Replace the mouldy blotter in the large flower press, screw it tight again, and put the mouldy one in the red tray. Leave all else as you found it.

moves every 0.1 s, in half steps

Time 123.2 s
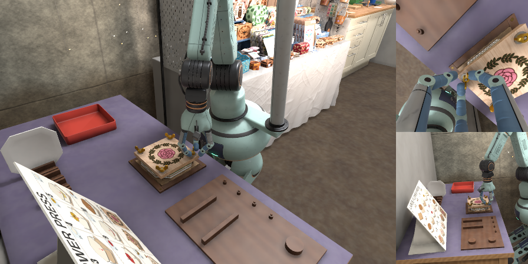C533 R500623409500600500409500542021t500482646i517511647m484507646e513500471

R501500506500396500500i498496499
R499500508500388500500
R499500508502386500500i498495499m501503500
R497500508502384500500
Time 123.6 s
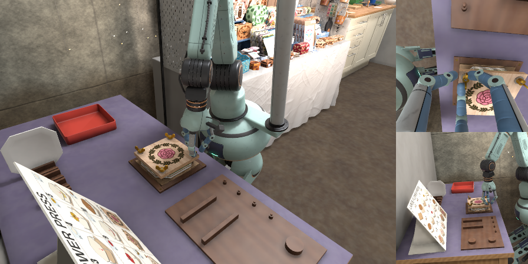C533 R500623411500600500407500464021t500482646i516511647m484508646e514499472

R495500507502384500500m501503500
R493500505500382500500i499495499
R494500503500384500500m502504501
R494500503502388500500m503506501
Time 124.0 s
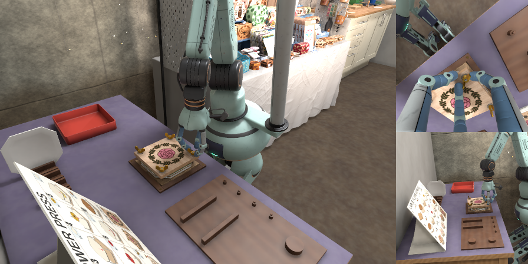C533 R498623412500600499466499406023t500482646i516516648m482501645e514499473

R496502501502414500500i497490498m504512502
R504500499500542500500i498491498m504508500
hold
Ri500497500
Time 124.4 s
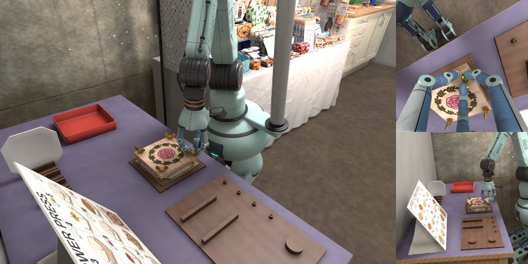C533 R499623412500600500469500405019t500482646i514505646m486513647e514499473

Ri501503501
Ri501504501m501501500
R498500500500490500500i501504500m501500499
R496502499500472500500m501499499
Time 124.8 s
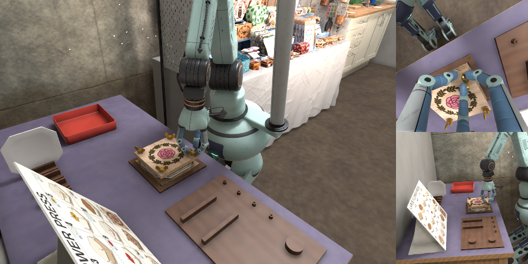C533 R498623412500600500474500403020t500482646i515508646m486512647e514499473

R496502499500452500500m500499499
R496502499500436500500m500498499
R494500499500422500500m500499500
R494500497500412500500
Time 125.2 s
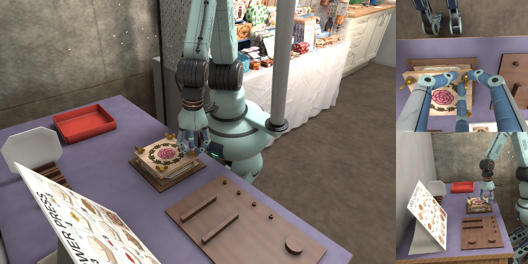C533 R497623412500600500524500403021t500482646i516510647m484507646e513499473

R495500495500400500500
R495500495500394500500i499497500
R495500493502390500500m501505501
R497500494502390500500i497493499m501510502
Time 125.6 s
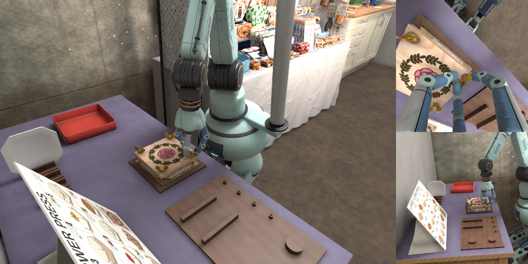C533 R496623411501600500580499440024t500482646i517518648m483498645e513500472

R499502494500404500500i498488498m501513502
R499502496500432500500i497492498m502509501
R498500498500454502500i498493498m503509500
R500500498500462502500
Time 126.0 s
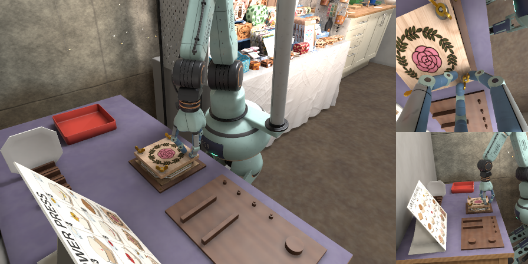C533 R495623410500600500600500493022t500482646i516513648m483505646e513500471

R500500498500462500500m504510501
R500500498500462500500i497489497m504511501
R502500498500462500500
R500500500500512500500i497491497m503509500
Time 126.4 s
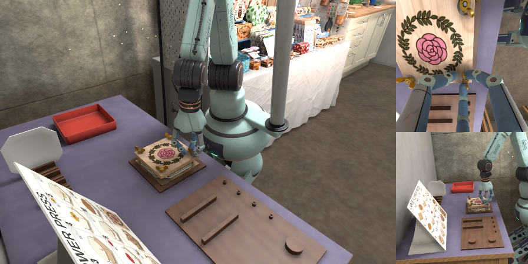C533 R496623410501600500599499516019t500482646i515505646m486512647e513500470

hold
R500500502500512500500m502505500
Ri499498499m501501500
Ri499499500
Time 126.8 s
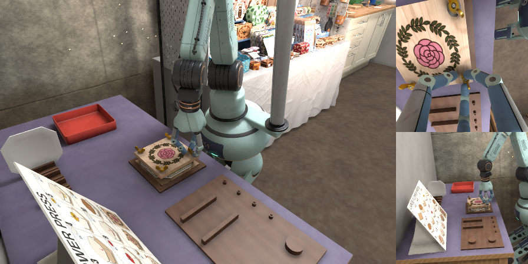C533 R495623410501600500600499504020t500482646i515503645m486515647e513500470

R500500500500498500500i500501500m500499499
R500500498500482500500m500498499
R502500498500464502500i500502500m501500499
R503500496500444502500i500503501m501499500
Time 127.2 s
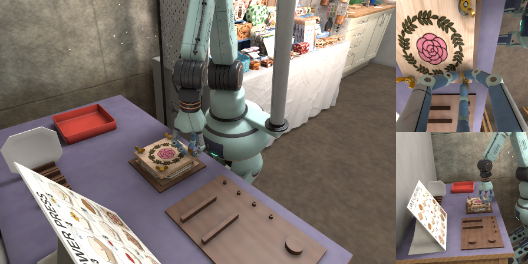C533 R496623410500600500597500522020t500482646i516505646m485513647e513500470

R503498496500430500500i499503501m501498500
R503500494500418500500i499504501m501497500
R505500495500412500500m502497499
R504500497500428500500i499502499
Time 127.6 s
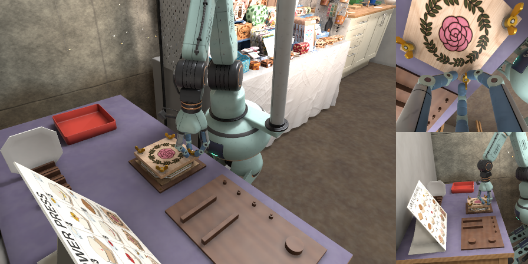C533 R496623408500600500567500574021t500482646i516510647m484509647e513500470

R502500498500454500500i498501499
R500500500500478500500i498500499m503500499
R500500500500492500500
hold
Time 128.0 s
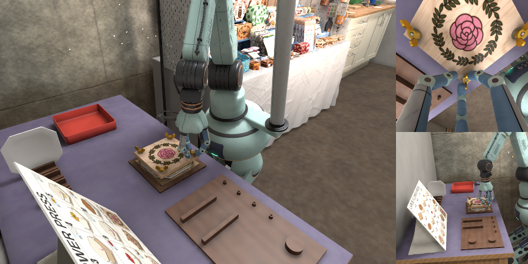C533 R497623408500600500555500583021t500482646i516511647m484508647e512500470

Ri498498499
Rt500498500i500499499m501502499
R502502502
R503502504t500495500i503500499m498504499
R503502506m498505500
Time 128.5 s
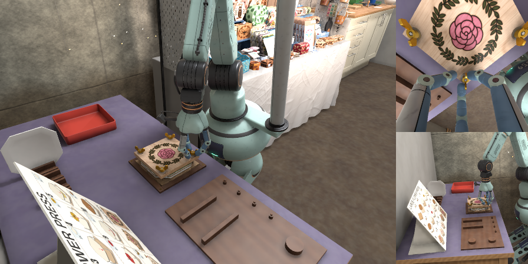C533 R497624408500600500556500583022t500480646i516510646m484508646e513500470

R503502506t500495500i505502500m495507500
R505502505i504502501m494507501
R509502505t500495500i506503501m492509501
R515502506m494507501
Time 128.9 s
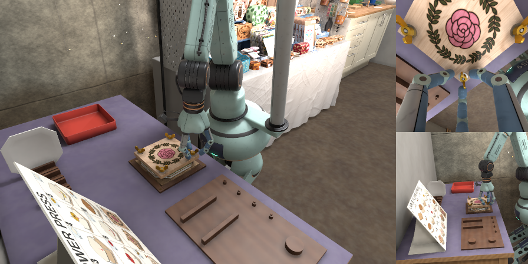C533 R498624410500600500556500583035t500474646i521512646m478515646e513500470

R521500509t500495500i505503500m495502500
R529500512m498499500
R532500514t500497500i503502500m498498500
R531500522
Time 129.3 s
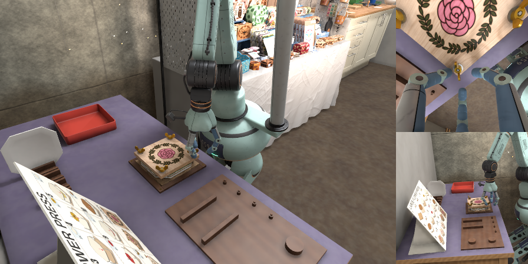C533 R504624412500600500555500583045t500470646i526515647m473516646e514499473

R526500532500502498500
R511500540500512498500
R495500540500526500500
R474502527502532500500
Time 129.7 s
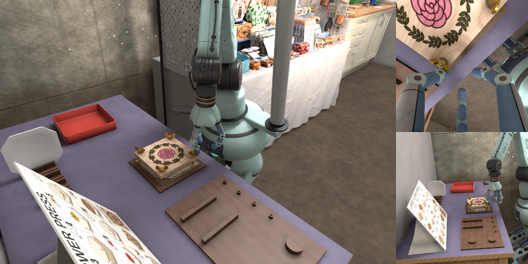C533 R506624419500600499563500578048t500467647i527515647m473516646e516498480

R461500505502534500500
R461500477500536500500
R474500456500534500500t500498501
R497500447500534500500t500497501
